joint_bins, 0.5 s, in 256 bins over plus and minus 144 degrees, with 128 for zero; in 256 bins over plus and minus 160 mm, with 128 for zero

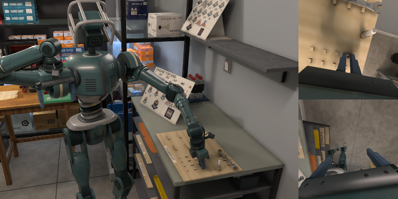R joints 136 62 -101 108 -60 111 -131, 360 -298 418, 0 0 -100, 0 -100 0, 110. L joints 70 23 -83 47 61 -79 99, 619 278 27, 9 26 -96, 95 -33 0, 12. Torso joints 481. Base. Camera 1347 -568 842, -75 53 -40, 58 82 1

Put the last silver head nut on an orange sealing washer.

128 128 128 128 128 128 128 255 130 130 129 131 128 125 129 21 128 128 128 128
